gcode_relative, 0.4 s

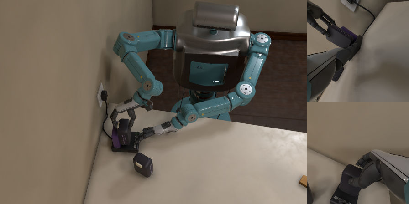R 637 -366 1105, 43 -9 -90, 0 -99 10, 41, tips 16 18 124, 21 73 125, 4 74 125. L 609 -234 930, 35 -27 -90, -33 86 -39, 31, tips 56 -104 75, 27 -145 94, 4 -153 102. Camera 1391 -99 2321, -59 -10 -80, -12 99 -3

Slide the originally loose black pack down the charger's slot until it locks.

T1 G91 G1 X-0.2 Y1.0 Z-2.7 A-0.3 B-0.1 C0.0 S26.0
T2 G91 G1 X0.0 Y0.0 Z0.0 A0.0 B0.0 C0.0 S15.4
